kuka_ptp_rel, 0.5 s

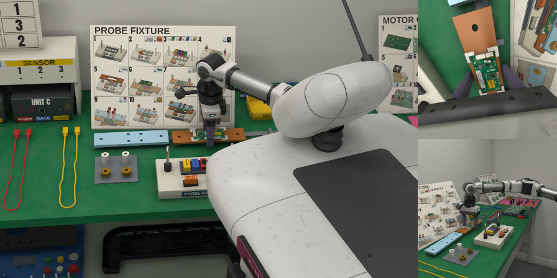R joints 44 98 -92 74 -81 90 -45, 849 -66 20, 0 0 -100, 97 -26 0, 65. Torso joints 505. Camera -642 568 1205, 74 -32 -60, -37 -93 3

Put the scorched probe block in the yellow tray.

PTP_REL {A1 -0.12, A2 1.40, A3 0.98, A4 -0.55, A5 1.09, A6 1.41, A7 -0.25}
